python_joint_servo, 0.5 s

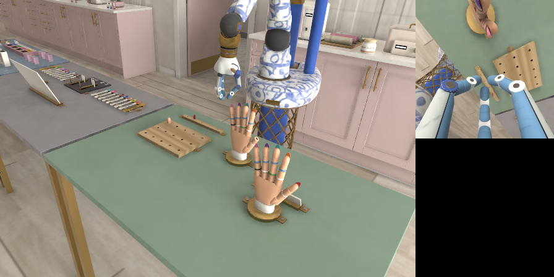R joints -2 21 -20 115 5 46 59, 443 -112 204, -3 -5 -100, 19 -98 4, 14, tips 0 -15 146, 13 7 147, -13 7 146. Torso joints 591. Base. Camera 1477 210 622, -82 -31 -49, -36 93 2
arm.servo_j([-0.042, 0.361, -0.344, 2.007, 0.087, 0.811, 1.033])
arm.gripper.move(0.014)
arm.move_thumb(0.000, -0.015, 0.146)
arm.move_index(0.013, 0.007, 0.147)
arm.move_middle(-0.013, 0.007, 0.146)
torso.move(0.591)
base.move(0.000, 0.000, 0.000)

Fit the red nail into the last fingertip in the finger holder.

arm.servo_j([0.240, 0.400, -0.357, 2.142, 0.176, 0.631, 0.689])
